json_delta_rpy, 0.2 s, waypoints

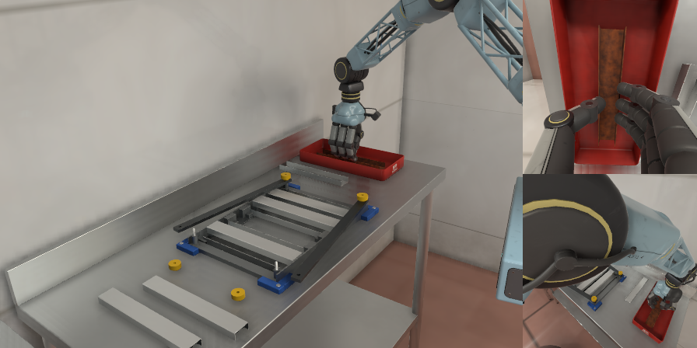R 681 -518 44, 0 0 -100, 20 98 0, 16, tips 0 -19 176, 30 20 178, 0 20 178, -30 20 178. Camera 169 1003 665, 45 -80 -40, -88 -47 -5

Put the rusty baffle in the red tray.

{"arm": {"position": {"x": -0.1, "y": 0.5, "z": -1.4}, "grip": 0.01, "thumb": {"thumb_x": 0.0, "thumb_y": 18.0, "thumb_z": -7.9}, "index": {"index_x": 0.0, "index_y": -9.6, "index_z": -3.2}, "middle": {"middle_x": 0.0, "middle_y": -9.5, "middle_z": -3.2}, "ring": {"ring_x": 0.0, "ring_y": -9.3, "ring_z": -3.1}}}
